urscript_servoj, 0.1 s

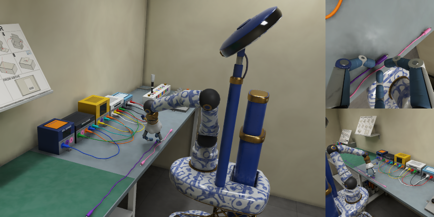R joints -106 37 -100 129 13 61 146, 339 32 826, 0 -43 -90, -86 -46 22, 23, tips 0 -20 133, 17 10 133, -17 10 133. Torso joints 332. Base. Camera -198 1540 1573, 30 -89 -33, -94 -34 8
servoj([-1.8542, 0.6510, -1.7371, 2.2498, 0.2208, 1.0603, 2.5559])
rq_move(213)
set_thumb([0.000, -0.020, 0.133])
set_index([0.017, 0.010, 0.133])
set_middle([-0.017, 0.010, 0.133])
set_torso([0.332])
set_base([0.000, 0.000, 0.0000])

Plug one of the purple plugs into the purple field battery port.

servoj([-1.8490, 0.6565, -1.7305, 2.2536, 0.2243, 1.0547, 2.5596])
rq_move(216)
set_thumb([0.000, -0.018, 0.133])
set_index([0.015, 0.009, 0.133])
set_middle([-0.016, 0.009, 0.133])
set_base([0.000, 0.000, -0.0001])
